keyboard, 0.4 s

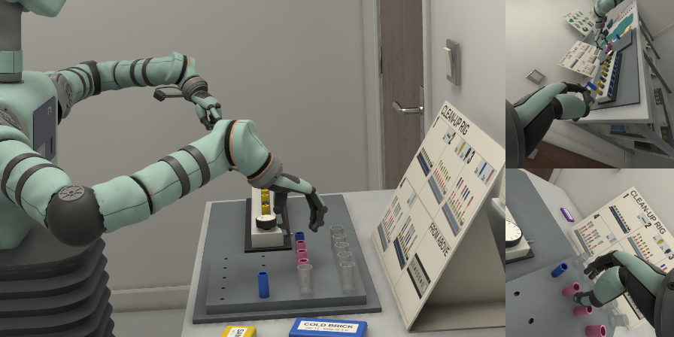R 48 483 1393, 6 100 2, 95 -7 31, 37, tips 12 15 105, 20 64 106, 6 64 105. L -120 431 1946, 17 97 -20, -62 26 74, 0, tips 28 -65 80, 24 -92 102, 5 -34 53. Base. Camera 576, -2 26 97, 100 7 0

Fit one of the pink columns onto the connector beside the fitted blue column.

R> f15 w1 x14 thumb 0 9 0 index 0 -7 0 middle 0 -5 0
